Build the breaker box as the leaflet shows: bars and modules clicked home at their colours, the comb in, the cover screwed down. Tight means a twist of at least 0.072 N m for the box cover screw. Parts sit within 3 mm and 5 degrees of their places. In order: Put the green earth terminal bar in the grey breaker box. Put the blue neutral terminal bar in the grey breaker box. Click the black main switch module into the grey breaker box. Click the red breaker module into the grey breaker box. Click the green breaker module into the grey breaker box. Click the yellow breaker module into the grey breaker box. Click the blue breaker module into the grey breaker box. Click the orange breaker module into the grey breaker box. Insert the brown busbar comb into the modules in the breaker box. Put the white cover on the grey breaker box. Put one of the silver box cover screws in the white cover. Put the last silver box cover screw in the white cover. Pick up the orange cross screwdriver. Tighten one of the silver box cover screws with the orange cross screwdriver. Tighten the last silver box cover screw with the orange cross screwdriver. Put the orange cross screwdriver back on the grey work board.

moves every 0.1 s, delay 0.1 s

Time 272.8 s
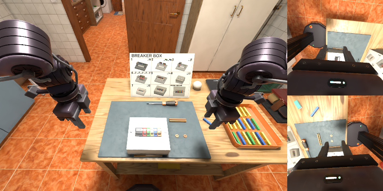C548 R566611310502600500498500400042e619528262 L446601308500600500502500600053e384524269

hold
hold
hold
hold
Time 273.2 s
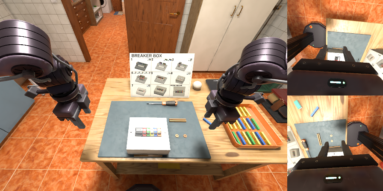C548 R566611310502600500498500400042e619528262 L446601308500600500502500600053e384524269

hold
hold
hold
hold
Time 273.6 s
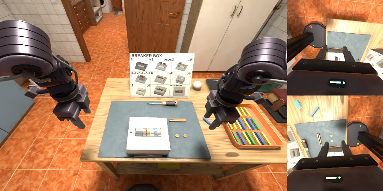C548 R566611310502600500498500400042e619528262 L446601308500600500502500600053e384524269

done
